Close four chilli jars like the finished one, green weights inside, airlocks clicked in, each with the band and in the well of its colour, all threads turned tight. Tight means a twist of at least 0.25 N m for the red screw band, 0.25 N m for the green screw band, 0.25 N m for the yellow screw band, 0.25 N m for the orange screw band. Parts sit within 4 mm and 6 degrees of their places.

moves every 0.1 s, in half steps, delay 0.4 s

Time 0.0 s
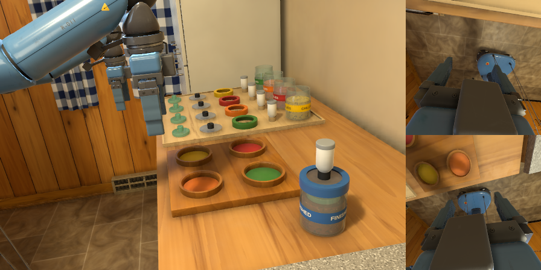C523 R471557391500600500507500400094e399522367 L423583511500600500507500400094e357541470

hold
R502500487501504497500
R506498467501508496500
R510500440502514493500
R510502415501520491500
R496506403501520491500
R475512403499520492500
R457518411498518494500
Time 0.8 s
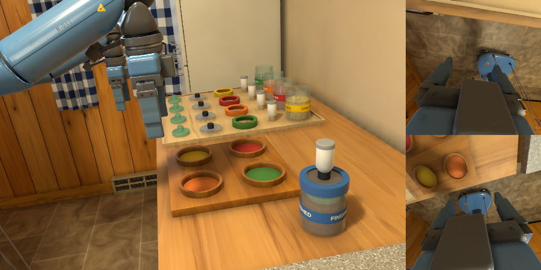C523 R472557384503600501501501400094e397524363 L423583511500600500507500400094e357541470

R444522417499516498500
R439524421499516498500
R438524423499516498500
R437524422497514499500
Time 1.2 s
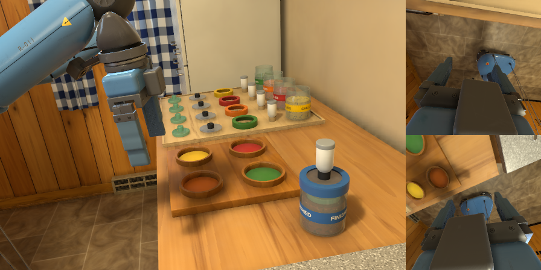C523 R468560363509600500486501401094e389532353 L423583511500600500507500400094e357541470

R437524422497514499500
R439524421498516501500
R439524421498514501500
R437524422497514499500
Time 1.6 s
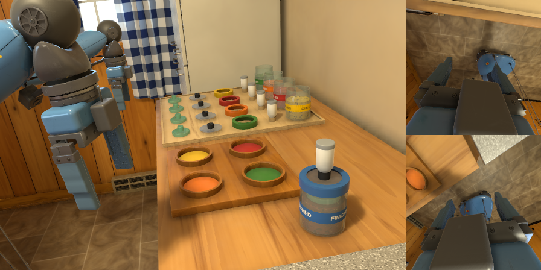C523 R454565345511599499474502403094e374539347 L423583511500600500507500400094e357541470

R437524422497516499500
R437524422497516499500
R437524422497514499500
R440524423498514501500
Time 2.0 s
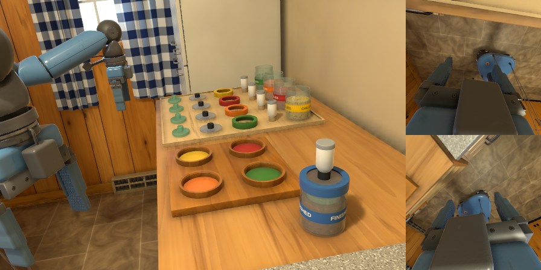C523 R440571327512599497464501407094e361543343 L423583511500600500507500400094e357541470

R442524424497514499500
R450520436497512499500
R462514453498510501500
R479508473
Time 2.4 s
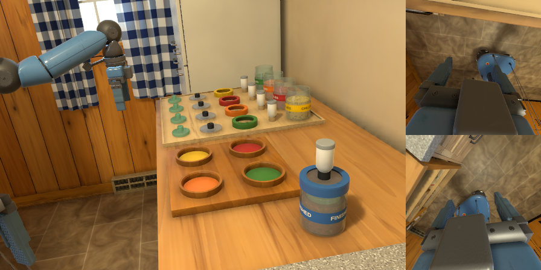C523 R426576310512599494453501412094e350545343 L423583511500600500507500400094e357541470

R493504490
R499500498
hold
hold
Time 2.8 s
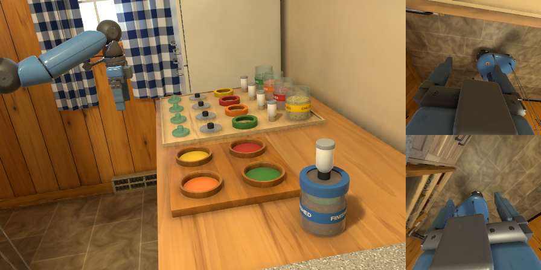C523 R417579299512599493447500415094e346546344 L423583511500600500507500400094e357541470

R500494500 L500494500
R500486500e498488501 L500486500e500488500
R500484500e498480501 L500482500e499480498
R500490500e498486501 L498488501e497486499
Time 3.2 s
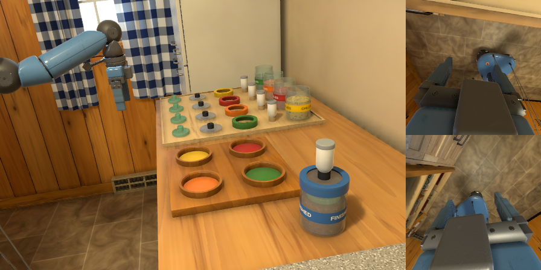C523 R417580299512599492447500415094e346546344 L423583511500600500507500400094e357541470

L497498499
hold
hold
hold
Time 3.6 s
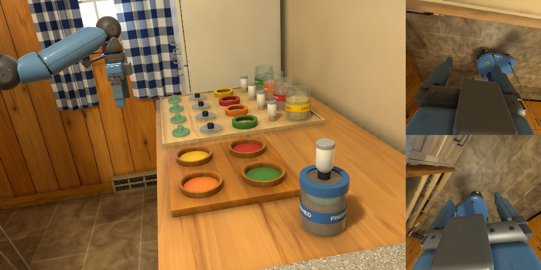C523 R417577299512599492447500415094e346543344 L423580511500600500507500400094e357538470

B501501500
B505503500
B510506499
B514508499
R504500505500502500500 B518511499
